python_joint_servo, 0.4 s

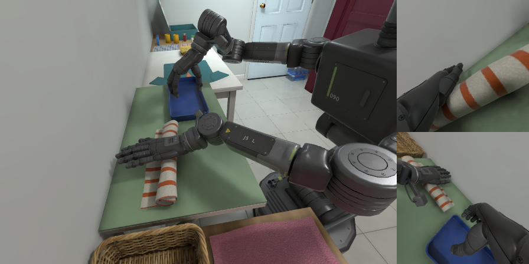R joints 93 46 -56 100 64 -92 39, 582 -226 972, 0 0 -100, 99 11 0, 73, tips 15 2 125, 21 90 126, 4 91 125, -13 91 121, -27 91 109. L joints 93 9 -91 66 23 -51 76, 745 -35 843, 46 -7 -89, -88 13 -46, 30, tips 56 -104 73, 26 -144 97, 4 -154 102, -18 -145 97, -40 -124 84. Torso joints 169. Base. Camera 696 354 1264, -19 -75 -64, -96 28 -5
right.servo_j([1.626, 0.805, -0.970, 1.750, 1.119, -1.601, 0.676])
right.gripper.move(0.073)
right.move_thumb(0.015, 0.002, 0.125)
right.move_index(0.021, 0.090, 0.126)
right.move_middle(0.004, 0.091, 0.125)
right.move_ring(-0.013, 0.091, 0.121)
right.move_little(-0.027, 0.091, 0.109)
left.servo_j([1.630, 0.151, -1.595, 1.155, 0.400, -0.894, 1.318])
left.gripper.move(0.030)
left.move_thumb(0.056, -0.104, 0.073)
left.move_index(0.026, -0.144, 0.097)
left.move_middle(0.004, -0.154, 0.102)
left.move_ring(-0.018, -0.145, 0.097)
left.move_little(-0.040, -0.124, 0.084)
torso.move(0.169)
base.move(0.000, 0.000, 0.000)

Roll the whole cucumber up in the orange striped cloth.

right.servo_j([1.626, 0.805, -0.969, 1.751, 1.119, -1.601, 0.677])
right.move_thumb(0.015, 0.003, 0.125)
right.move_index(0.021, 0.091, 0.125)
right.move_little(-0.028, 0.093, 0.109)
left.servo_j([1.654, 0.186, -1.585, 1.245, 0.407, -0.953, 1.322])
left.move_thumb(0.056, -0.104, 0.074)
left.move_little(-0.040, -0.123, 0.085)
